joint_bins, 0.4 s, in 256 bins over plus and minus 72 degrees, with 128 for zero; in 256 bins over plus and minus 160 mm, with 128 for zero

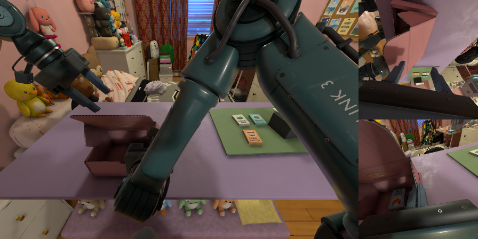R joints 124 -11 -126 123 -124 94 150, 428 -13 124, 91 -19 -37, -20 -98 1, 2. L joints 90 39 -59 88 105 -94 127, 503 127 261, 8 -51 -86, 95 -22 22, 67. Torso joints 398. Base. Head -12 36. Camera 115 -18 441, 79 -17 -59, -21 -98 0

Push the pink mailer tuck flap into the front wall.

128 128 128 128 128 128 128 0 128 127 128 128 129 129 130 155 128 128 128 128 128 128
